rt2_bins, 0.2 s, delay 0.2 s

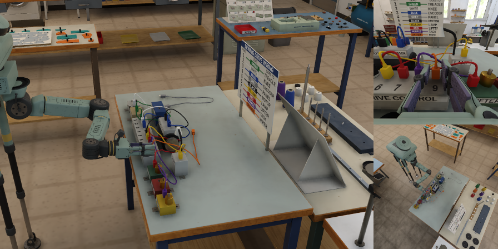R 794 -294 83, 99 9 -12, 10 -100 1, 26. Base. Camera 689 -1854 1060, 15 86 -49, 99 -16 1

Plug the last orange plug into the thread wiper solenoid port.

0 121 127 160 128 128 128 200 128 128 128
